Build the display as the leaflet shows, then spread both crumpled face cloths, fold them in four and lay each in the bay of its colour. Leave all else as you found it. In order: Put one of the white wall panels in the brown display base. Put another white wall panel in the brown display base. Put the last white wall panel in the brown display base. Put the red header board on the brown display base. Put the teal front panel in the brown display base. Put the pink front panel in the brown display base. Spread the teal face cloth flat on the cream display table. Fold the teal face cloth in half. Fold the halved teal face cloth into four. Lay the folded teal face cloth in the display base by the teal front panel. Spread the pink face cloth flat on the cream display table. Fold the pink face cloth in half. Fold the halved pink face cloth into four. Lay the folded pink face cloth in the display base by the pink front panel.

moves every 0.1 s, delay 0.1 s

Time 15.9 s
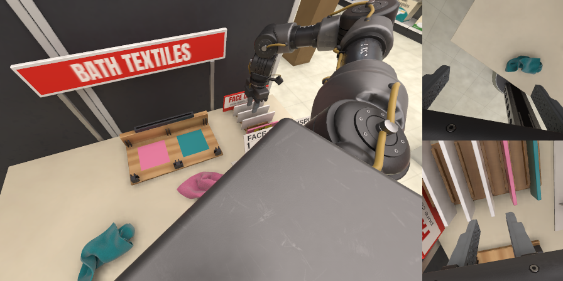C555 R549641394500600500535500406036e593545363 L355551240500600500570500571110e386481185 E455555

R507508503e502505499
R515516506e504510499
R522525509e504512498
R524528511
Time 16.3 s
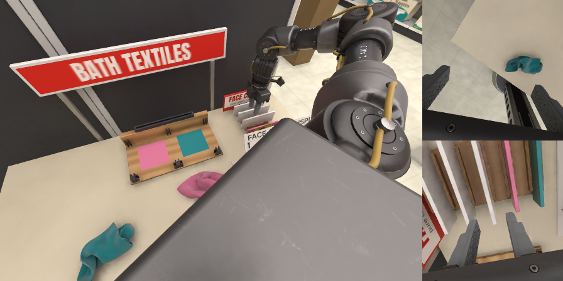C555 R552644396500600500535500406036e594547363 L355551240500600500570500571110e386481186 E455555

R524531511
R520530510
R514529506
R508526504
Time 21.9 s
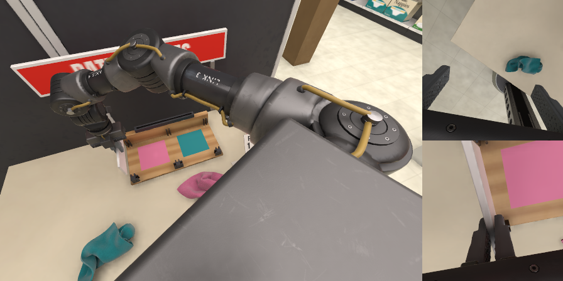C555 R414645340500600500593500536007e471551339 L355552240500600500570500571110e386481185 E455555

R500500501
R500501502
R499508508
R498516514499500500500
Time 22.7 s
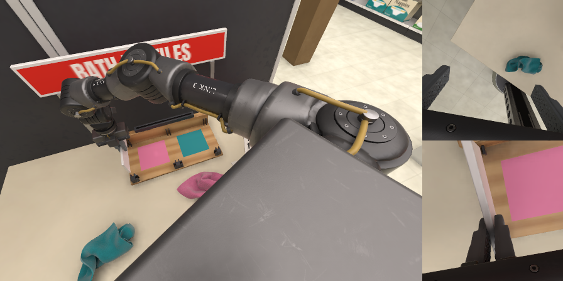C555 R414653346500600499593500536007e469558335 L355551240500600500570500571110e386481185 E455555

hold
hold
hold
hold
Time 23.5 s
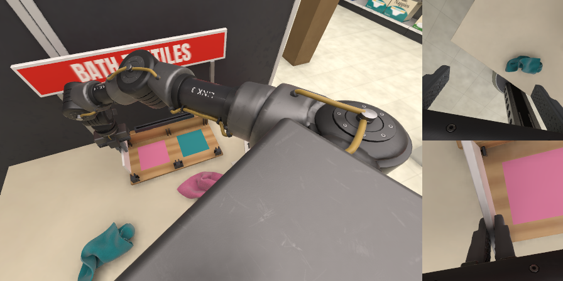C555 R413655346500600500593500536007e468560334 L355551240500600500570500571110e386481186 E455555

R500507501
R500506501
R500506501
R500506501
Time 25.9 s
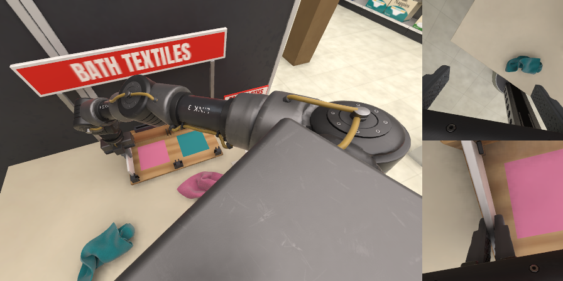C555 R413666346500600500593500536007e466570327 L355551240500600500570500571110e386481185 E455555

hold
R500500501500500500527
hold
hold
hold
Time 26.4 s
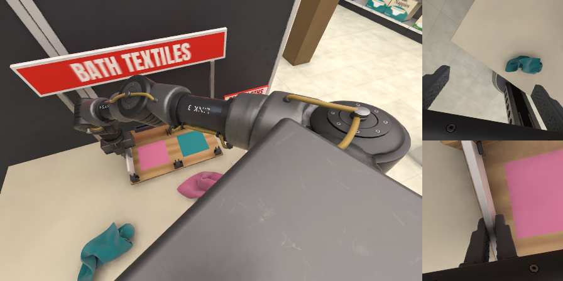C555 R413666346500600500593500536010e466570327 L355551240500600500570500571110e386481186 E455555

hold
hold
R500497499
R500484500
R501470501500501500500
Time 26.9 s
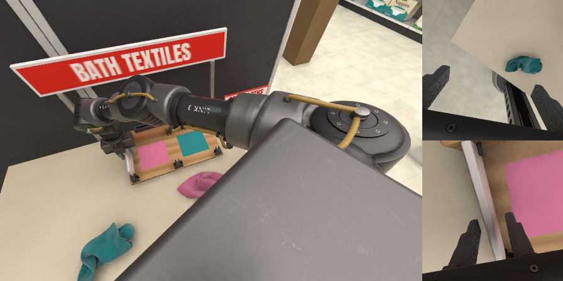C555 R413666346500600500593500536034e466569327 L355551240500600500570500571110e386481185 E455555

R505458503500502500500
R513457505499505499500
R527467512499512500500
R542481519500519500500
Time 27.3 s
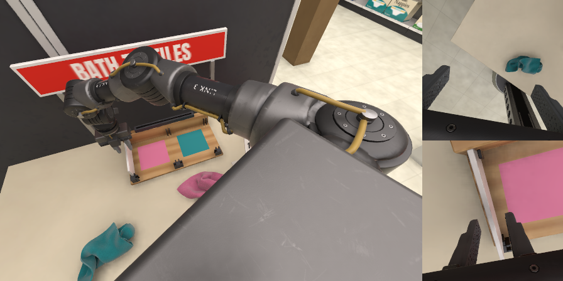C555 R415652347500600500594500533034e471557337 L355551240500600500570500571110e386481185 E455555

R554491525500525500500
R560494529499528499500e557493546
R563495530499529499500e559493541
R563495529499528499500e559491535
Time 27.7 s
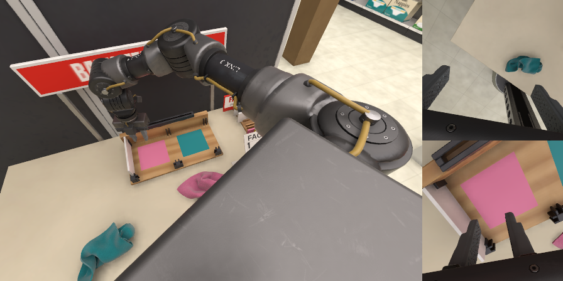C555 R435646356500600500600500502034e490553357 L355551240500600500570500571110e386481185 E455555

R563496528499528500500e560490531
R563496528500527500500e561494526
R564496529500525499500e562497520
R563497529499524499500e561499515
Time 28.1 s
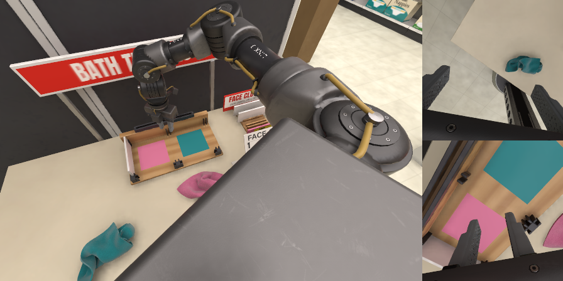C555 R457644367500600500595500468034e515549371 L355551240500600500570500571110e386481186 E455555

R563498530499523499500
R562498528500521500500
R562498528500519500500
R563498529500518500500
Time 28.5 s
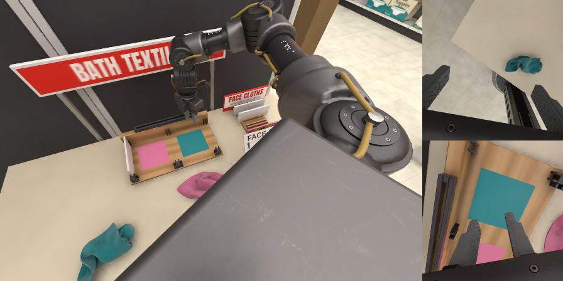C555 R485643380500600499577500436034e540549375 L355551240500600500570500571110e386481185 E455555

R561499528500517499500
R563500529500516499500e550497493
R562500529500515500500e547496492
R562499529500515500500
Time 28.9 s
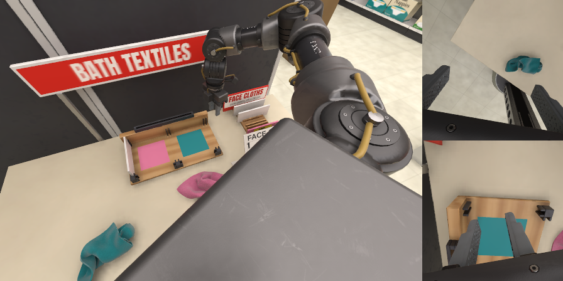C555 R510642392500600499559499419034e562549374 L355551240500600500570500571110e386481185 E455555

R562499529500514500500
R558500527500513500500
R547500522501511500500
R534500516501508499500
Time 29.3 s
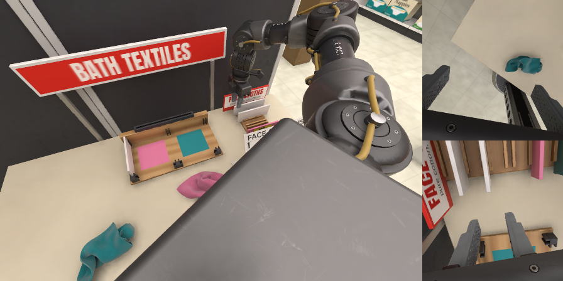C555 R535642403499600499542499409034e579548370 L355551240500600500570500571110e386481185 E455555

R518500508500504499500
hold
R500500500
hold
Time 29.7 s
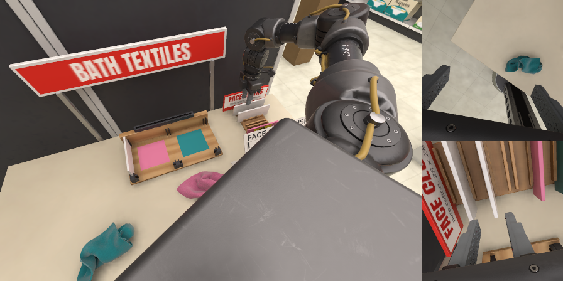C555 R544642408500600499535499406034e583549368 L355551240500600500570500571110e386481185 E455555

R500500500
R506506502
R516516506501500500500
R525527509
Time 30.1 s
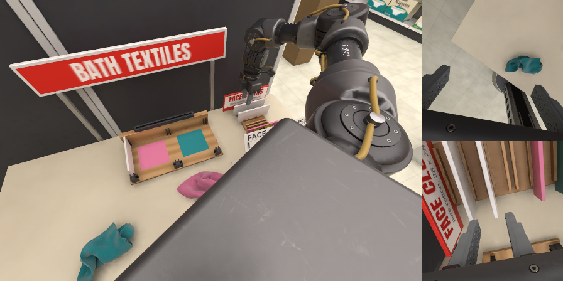C555 R544642408500600499535499406034e583549368 L355551240500600500570500571110e386481185 E455555

R530533510
R527535509
R520535507
R511532504
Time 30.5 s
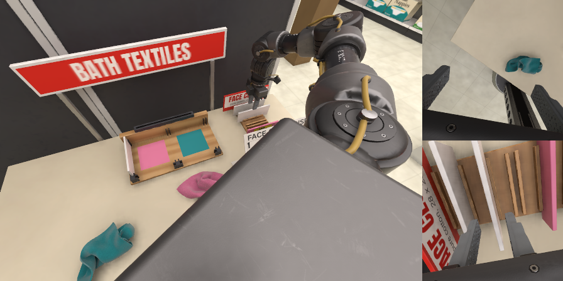C555 R554653411500600500535500406034e584554368 L355551240500600500570500571110e386481185 E455555

R505528502e490510502
R501519500
R500508500
hold
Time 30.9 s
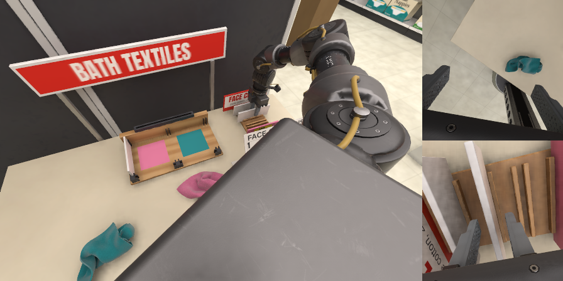C555 R559666413500600500535500406034e580559369 L355551240500600500570500571110e386481185 E455555

hold
hold
R500500500500500500466
hold
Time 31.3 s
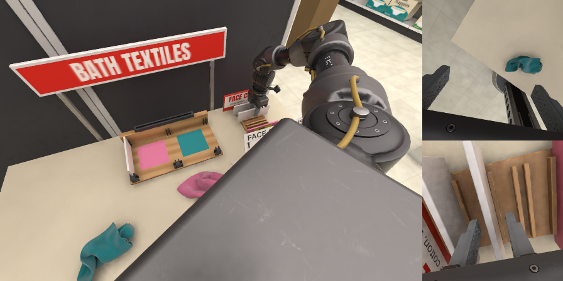C555 R559667413500600500535500406034e580559369 L355551240500600500570500571110e386481186 E455555

hold
hold
hold
hold
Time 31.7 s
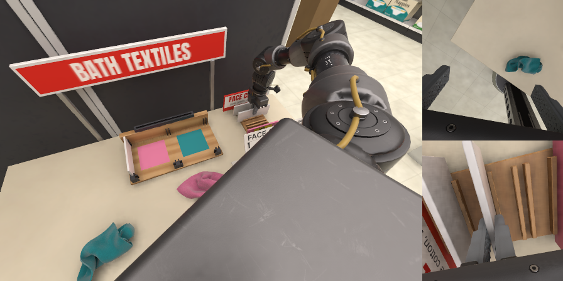C555 R559667413500600500535500406008e580559369 L355551240500600500570500571110e386481185 E455555

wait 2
R500486500
R500471500
R499456500
R499450498
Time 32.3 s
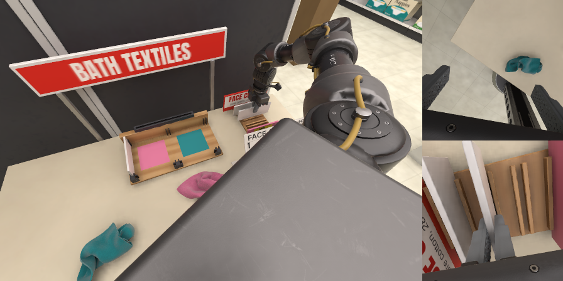C555 R559662413500600500535500406007e582556368 L355551240500600500570500571110e386481185 E455555

R492447494500496500500
R484450487500491500500
R470463477500483500500
R458479467499476499500
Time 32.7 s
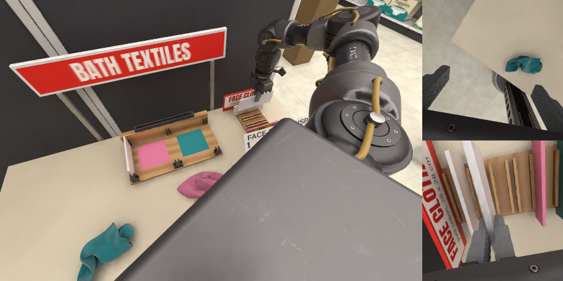C555 R555641411500600501540501408007e589548365 L355551240500600500570500571110e386481186 E455555

R449492461499470499500e487494507
R445498458499468500500e480494510
R445501457499468500500
R446502457499469500500
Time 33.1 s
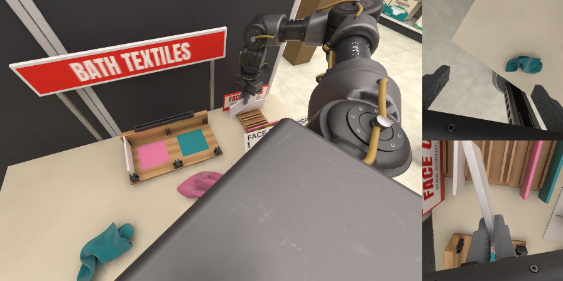C555 R537636396500600501571501430007e585546367 L355551240500600500570500571110e386481185 E455555

R446502457500468501500
R446502457499468501500
R445502457499468500500e451497514
R445502458499469500500e443496511
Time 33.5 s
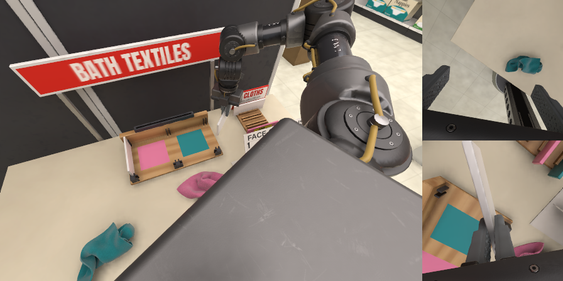C555 R515637379500600501594501467007e571546372 L355551240500600500570500571110e386481185 E455555

R445501458500469500500e440498508
R446502459500469500500e437499504
R444504466500472500500
R440506475499476501500
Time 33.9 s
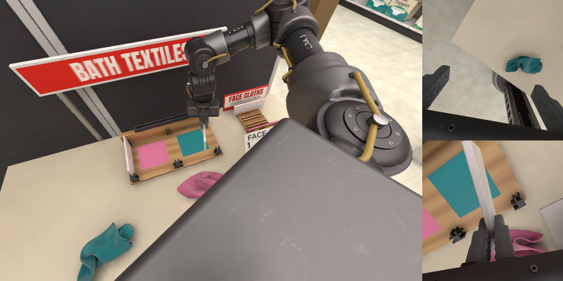C555 R494637362500600501599500510007e547545376 L355551240500600500570500571110e386481185 E455555

R438511490499484501500
R439513504500491501500
R450513511
R463510512
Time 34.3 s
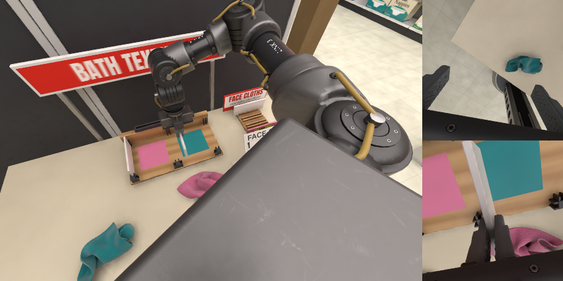C555 R469642357500600499594500535007e522547373 L355551240500600500570500571110e386481186 E455555

R482505508
hold
hold
R501499500500500500500
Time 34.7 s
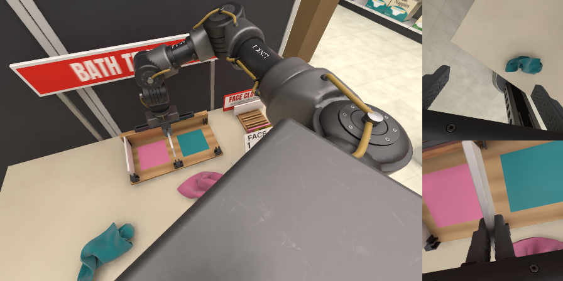C555 R459644360500600500593501535007e514550370 L355551240500600500570500571110e386481185 E455555

hold
R499505503
R498513507500499499500
R497520509
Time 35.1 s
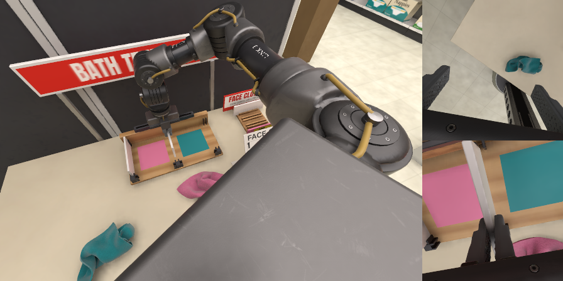C555 R459645360499600500593501535007e513550370 L355551240500600500570500571110e386481185 E455555

R497522509
R498518506
hold
hold
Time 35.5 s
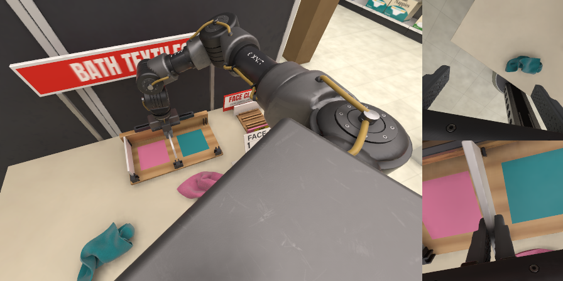C555 R458652363501600499593500536007e511555369 L355551240500600500570500571110e386481185 E455555

R500500501
hold
hold
R500502501
R500504501
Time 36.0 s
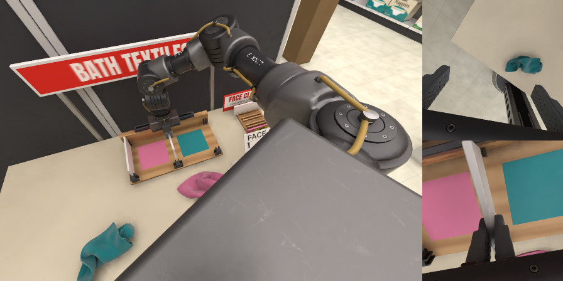C555 R458654364500600500593500536007e511556369 L355551240500600500570500571110e386481186 E455555

R500506501
R500506501
R500506501
R500506501e497501499
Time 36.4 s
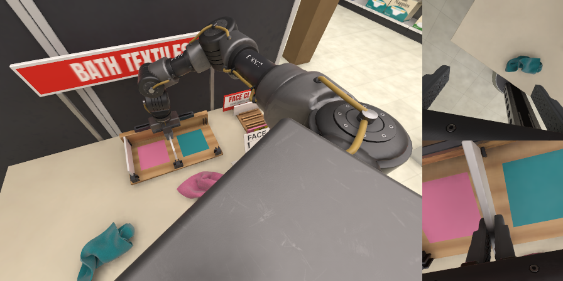C555 R458656364500600500593500536007e511557369 L355551240500600500570500571110e386481186 E455555

R500507501
R499506500
R500506501
R500506501
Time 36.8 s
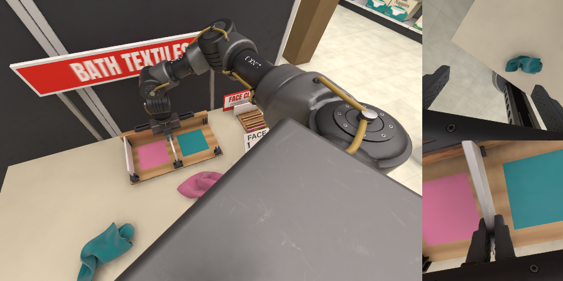C555 R458658364500600500593500536007e510558368 L355551240500600500570500571110e386481186 E455555

R500507501
R499507501
R500506501
R500506501
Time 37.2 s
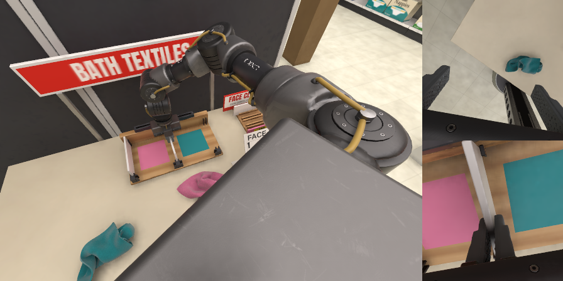C555 R458661364500600500593500536007e509560368 L355551240500600500570500571110e386481186 E455555

R500506501500500500500
R500507501
R500506501
R500506501
